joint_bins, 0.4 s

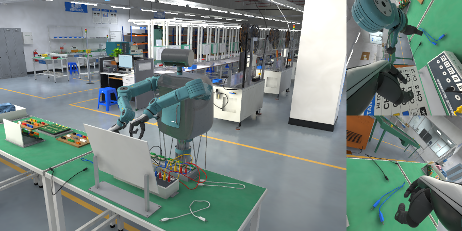R joints 85 5 -101 73 53 -96 122, 542 -71 158, -1 0 -100, 63 -77 0, 10, tips 18 29 107, 18 65 108, 6 44 74. L joints 115 37 -125 120 37 -58 50, 518 164 263, 41 41 -82, -71 71 0, 14, tips 15 -26 124, 15 -67 125, 6 -44 75. Torso joints 380. Base. Camera 1312 1418 832, -62 -73 -28, -76 65 1

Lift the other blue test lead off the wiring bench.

95 129 118 123 102 144 144 27 128 128 128 128 128 128 128 128 128 128 128 128 128 128 128 128 40 128 128 128 128 128 128 128 128 128 129 128 128 128
